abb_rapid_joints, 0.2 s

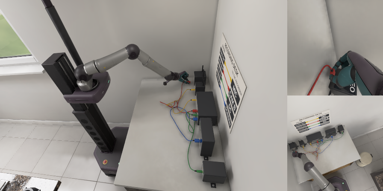R joints -21 80 0 59 -58 -24 -18, 736 320 21, 72 -1 -69, 1 100 0, 6, tips 15 32 125, 15 62 125, 7 44 64, -10 42 57, -22 42 52. Torso joints 808. Base. Camera 694 -759 911, -24 70 -68, 97 16 -18
MoveAbsJ [-21.2,80.2,-0.1,59.2,-57.7,-24.2,-18.4], vmax, fine, tool0;
g_MoveTo 6.2;
Set_thumb [15.3,32.0,124.6];
Set_index [15.3,61.8,125.4];
Set_middle [6.8,44.5,64.2];
Set_ring [-10.0,42.3,57.1];
Set_little [-21.9,41.9,52.0];
Set_torso [807.8];
Set_base [0.0,0.0,0.0];

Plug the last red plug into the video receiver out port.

MoveAbsJ [-21.2,78.2,0.3,60.6,-57.7,-24.1,-17.5], vmax, fine, tool0;
g_MoveTo 0.0;
Set_thumb [16.8,45.1,120.7];
Set_index [17.3,49.1,121.6];
Set_middle [6.8,44.3,64.1];
Set_ring [-10.2,42.5,56.8];
Set_little [-21.4,41.8,52.0];
Set_base [0.2,0.0,0.0];
